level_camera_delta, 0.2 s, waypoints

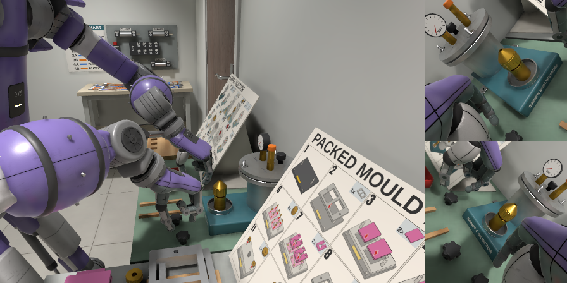R -64 365 485, 6 100 -5, 82 -2 57, 20, tips 15 22 124, 15 71 126, 7 44 74, -10 40 66. L -45 365 659, -1 99 15, -98 -4 18, 21, tips 15 -22 124, 15 -72 125, 6 -44 74, -10 -40 67. Base. Camera 423, 0 37 93, 100 0 0

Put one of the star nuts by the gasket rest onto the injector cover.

R500509500500513500499t500500500i500500500m500500500r500500500 L500509500500512500501t500500501i500500500m500500500r499500500 B500500500
